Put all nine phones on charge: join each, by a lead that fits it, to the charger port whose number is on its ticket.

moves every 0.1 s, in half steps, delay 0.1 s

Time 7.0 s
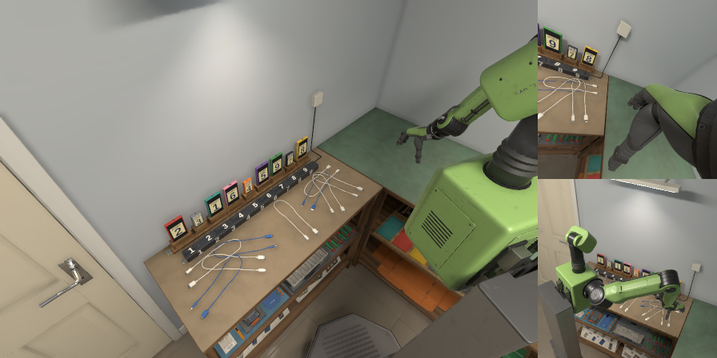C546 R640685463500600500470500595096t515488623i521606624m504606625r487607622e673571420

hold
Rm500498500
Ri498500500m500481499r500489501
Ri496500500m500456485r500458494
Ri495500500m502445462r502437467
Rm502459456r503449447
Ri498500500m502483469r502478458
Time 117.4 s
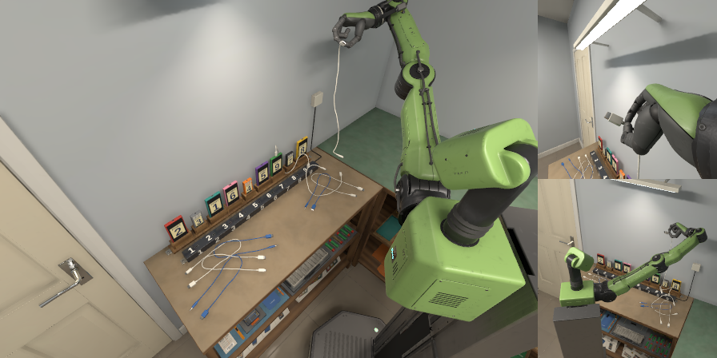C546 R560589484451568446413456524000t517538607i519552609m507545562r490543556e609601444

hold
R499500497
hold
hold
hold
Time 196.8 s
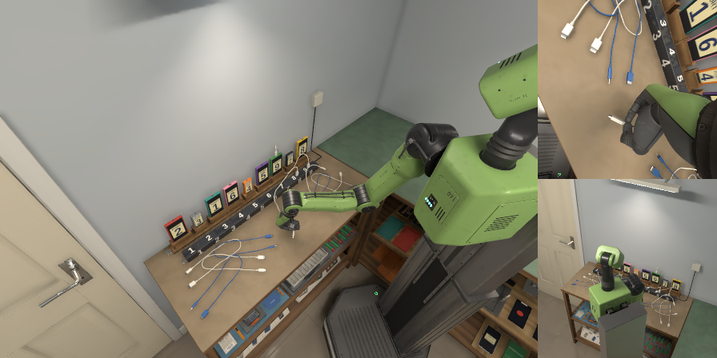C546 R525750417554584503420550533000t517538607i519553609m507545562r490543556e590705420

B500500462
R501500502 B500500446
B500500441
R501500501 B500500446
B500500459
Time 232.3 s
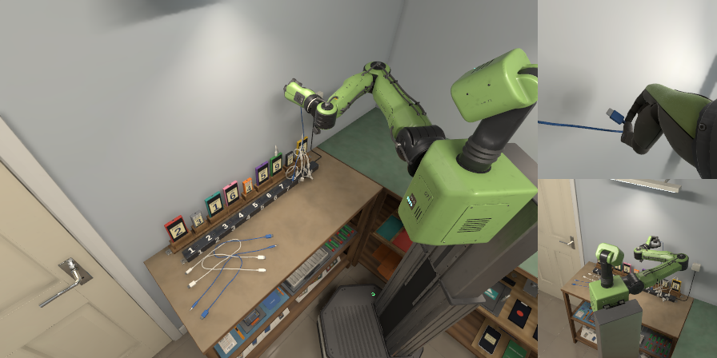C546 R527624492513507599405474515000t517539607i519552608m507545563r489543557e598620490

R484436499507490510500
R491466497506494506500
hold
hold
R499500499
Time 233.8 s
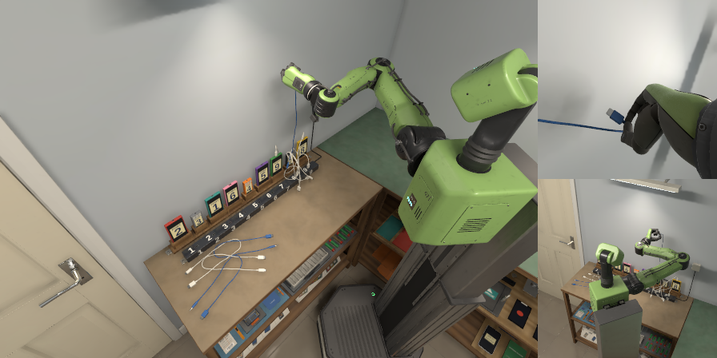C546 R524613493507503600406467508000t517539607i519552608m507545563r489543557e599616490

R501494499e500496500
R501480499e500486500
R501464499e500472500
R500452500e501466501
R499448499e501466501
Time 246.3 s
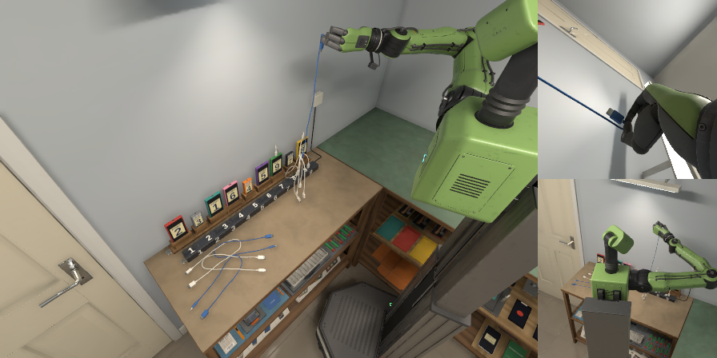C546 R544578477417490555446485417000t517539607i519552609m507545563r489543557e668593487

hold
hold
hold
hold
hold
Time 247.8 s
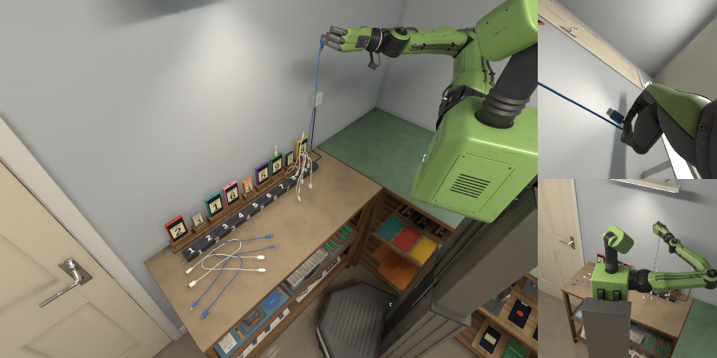C546 R544578477417490555446485417000t517539607i519552609m507545563r489543557e668593487

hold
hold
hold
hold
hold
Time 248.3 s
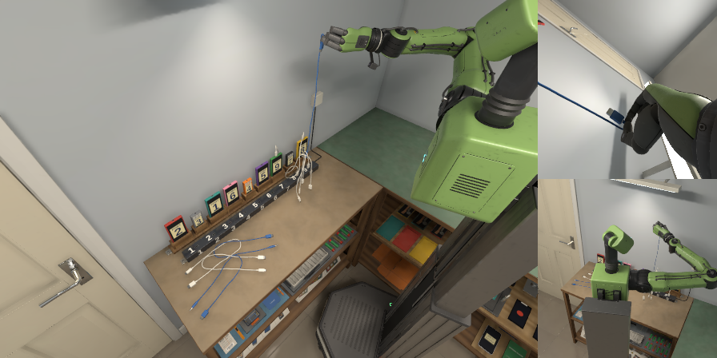C546 R544578477417490555446485417000t517539607i519552609m507545563r489543557e668593487

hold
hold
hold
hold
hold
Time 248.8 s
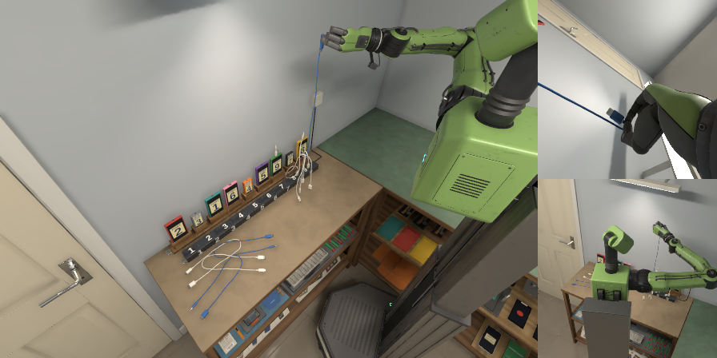C546 R544578477417490555446485417000t517539607i519552609m507545563r489543557e668593487

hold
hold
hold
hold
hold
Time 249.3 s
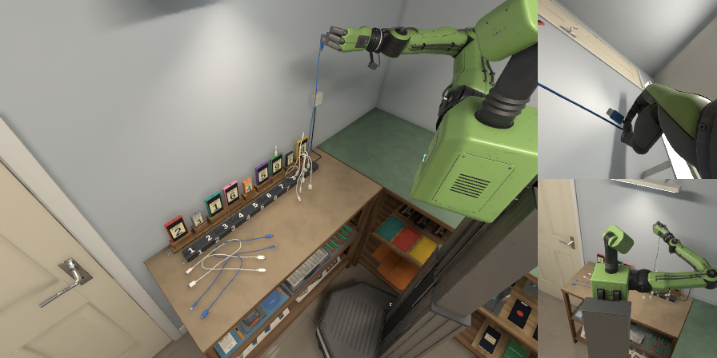C546 R544578477417490555446485417000t517539607i519552609m507545563r489543557e668593487

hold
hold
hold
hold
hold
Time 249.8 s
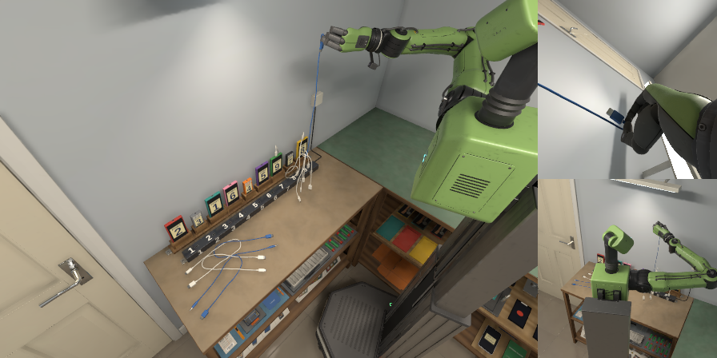C546 R544578477417490555446485417000t517539607i519552609m507545563r489543557e668593487

R494510499503492497500
R490524498503484495500
R486540499506476491500
R488548499506470491500
R492554498508466492500
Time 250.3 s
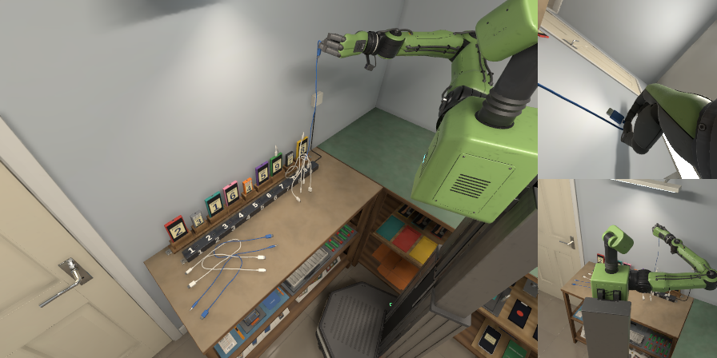C546 R541586476409492541459491409000t517539607i519552609m507545563r489543557e667597488

R500556498506466491500
R507560498506464493500
R515560495505464495500
R522564495505464497500
R530566497503466497500
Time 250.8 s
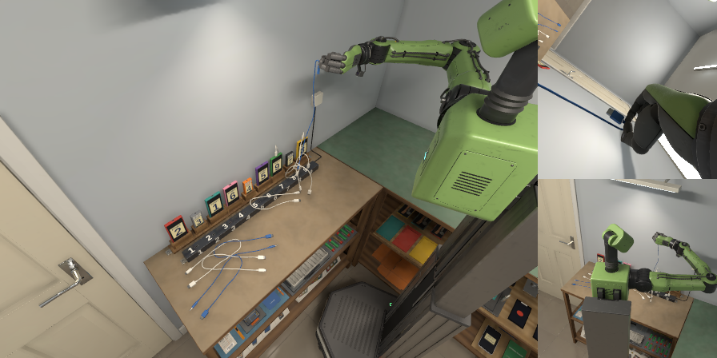C546 R543601474401495511489498401000t517539607i519552609m507545563r489543557e665605489

R536564496500466498500
R540562495500468498500e502526500
R543560494498470500500
R543556494496474499500
R543552492496476499500
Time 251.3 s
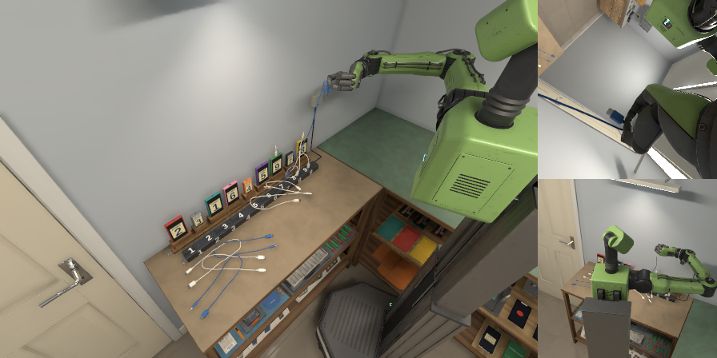C546 R552616472401495486514497401000t517539607i519552609m507545563r489543557e666611488

R545552492496478499500
R546552490494480499500
R546552490492482498500
R546550490492484498500
R546550490490486498500
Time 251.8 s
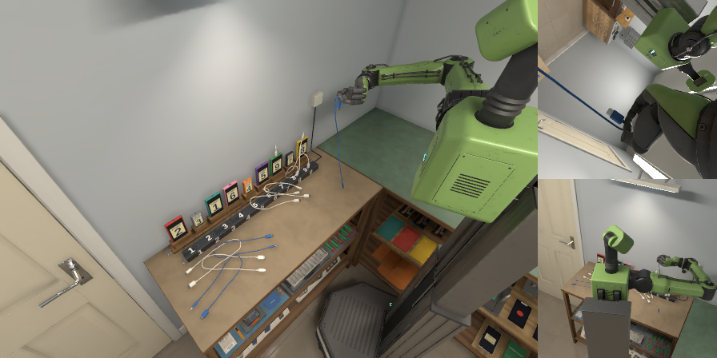C546 R564629470405494468532492406000t517539607i519552609m507545563r489543557e667615487

R544550490491488496500
R544550488489490493500
R544552488489492493500
R544552488490494491500
R543554486488496489500
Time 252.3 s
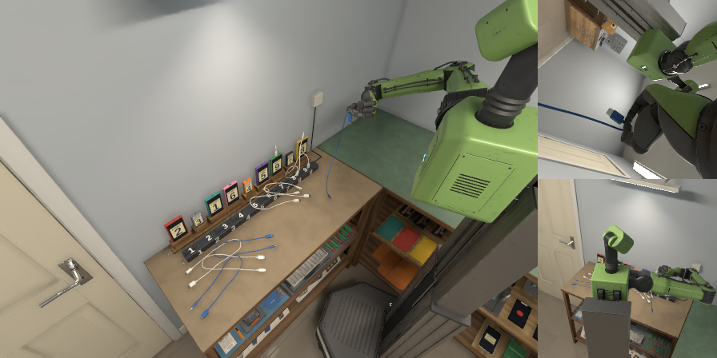C546 R577644467408494460540481411000t517539607i519552609m507545563r489543557e671620485

R543554486489498487500
R543556486489500485500
R540560487490502483500
R540568487491506477500
R540576487492510473500
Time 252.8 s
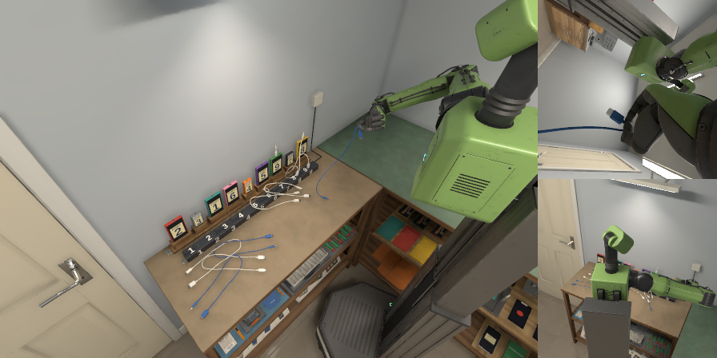C546 R586658464408501461536468413000t517539607i519552609m507545563r489543557e674621482

R537580490495514468500
R532580493498516467500
R525564498501514471500
R516546500503510480500
R508524500
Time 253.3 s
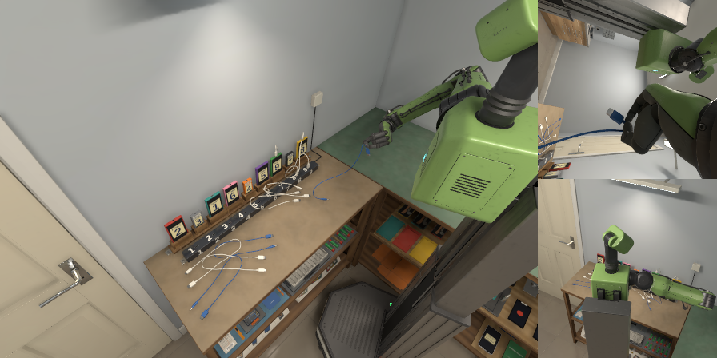C546 R595678462407524473515458411000t517539607i519552609m507545563r489543557e678621480

R502508499501502496500
R498502500500500498500
R498500500
hold
hold
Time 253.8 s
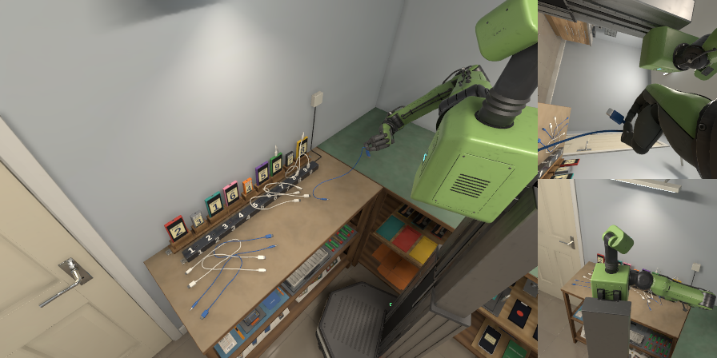C546 R595680462407526474514458410000t517539607i519552609m507545563r489543557e678621480

B500500504
B500500518
B500500537
B500500554
R494498498 B500500563
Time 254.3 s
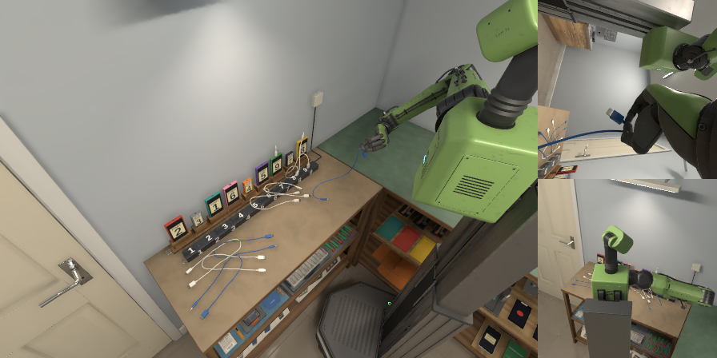C546 R589680460409526467520458411000t517539607i519552609m507545563r489543557e673621482

B500500564
B500500556
B500500541
R504500500 B500500522
hold
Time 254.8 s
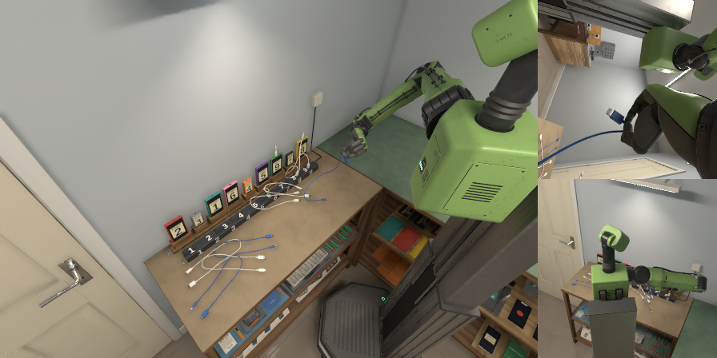C546 R571679450417526450537458417000t517539607i519552609m507545563r489543557e647621489

hold
R502500501
hold
hold
hold
